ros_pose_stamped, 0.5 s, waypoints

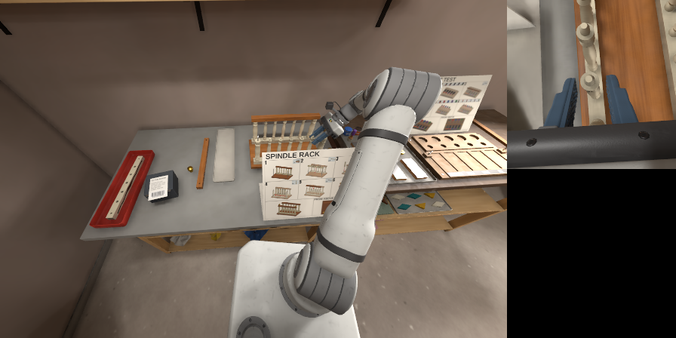R 616 -78 172, -9 60 -80, 99 14 -1, 30. Base. Camera -1 156 706, 62 5 -79, 8 -100 0
pose: {position: {x: 0.6158, y: -0.0781, z: 0.1720}, orientation: {x: -0.623, y: -0.715, z: -0.204, w: 0.244}}
gripper: {position: 0.0302}
base: {forward: 0.0000, left: 0.0000, turn_left: 0.000}

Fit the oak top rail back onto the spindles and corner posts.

pose: {position: {x: 0.6150, y: -0.0780, z: 0.2069}, orientation: {x: -0.623, y: -0.715, z: -0.203, w: 0.243}}
